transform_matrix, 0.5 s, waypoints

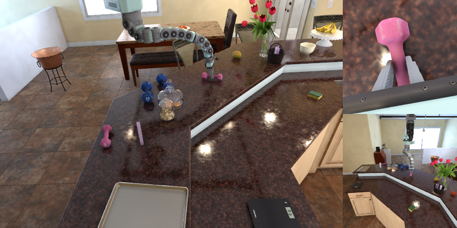R 522 514 34, 18 10 -98, 53 -85 0, 28. Base. Camera 1828 -950 1008, -66 48 -58, 63 78 -6
matrix: 0.831 0.528 0.176 0.522 0.518 -0.849 0.105 0.514 0.205 0.004 -0.979 0.034; gripper: 0.028
base: 0.000 0.000 0.000

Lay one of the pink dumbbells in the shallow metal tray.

matrix: 0.851 0.493 0.178 0.590 0.483 -0.870 0.102 0.476 0.205 -0.001 -0.979 0.096; gripper: 0.000
